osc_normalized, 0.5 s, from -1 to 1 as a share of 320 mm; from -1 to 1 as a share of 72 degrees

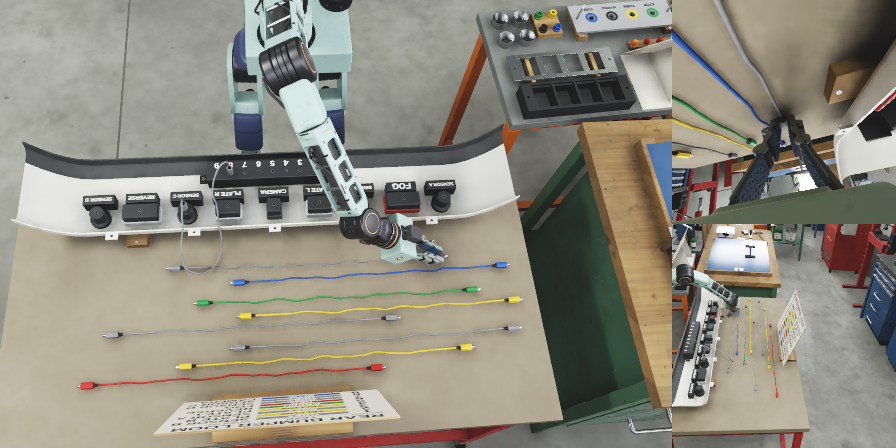R 605 329 13, 0 71 -71, -100 1 0, 14. Base. Camera 1132 -18 1397, -41 8 -91, 8 100 5

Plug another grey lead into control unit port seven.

[0.002, -0.041, 0.125, 0.000, 0.000, 0.000, 1.00, 0.000, 0.000, 0.000]
